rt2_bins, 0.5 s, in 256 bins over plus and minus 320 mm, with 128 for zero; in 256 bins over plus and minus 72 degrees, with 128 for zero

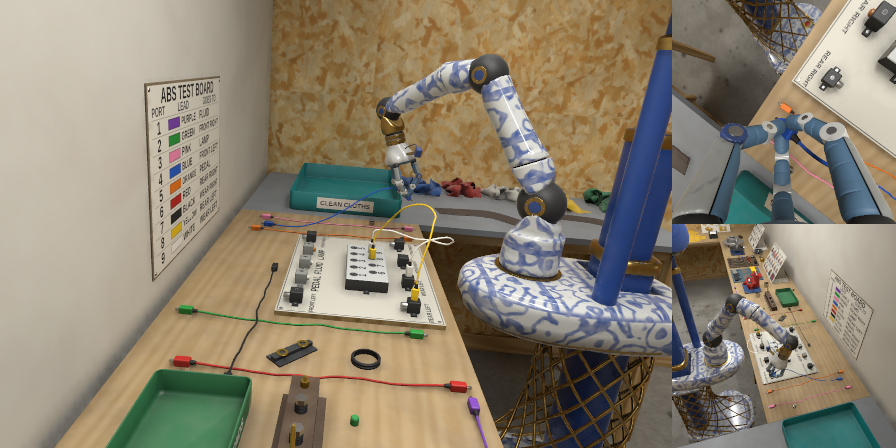R 347 -286 156, -32 14 -94, 95 10 -31, 6, tips 0 -7 143, 11 4 146, -14 4 146. Base. Camera 524 1164 516, 2 -95 -31, -100 -5 8

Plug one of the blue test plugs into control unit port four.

0 158 179 131 138 94 174 230 128 128 128 128 128 128 128 128 128 128 128 128
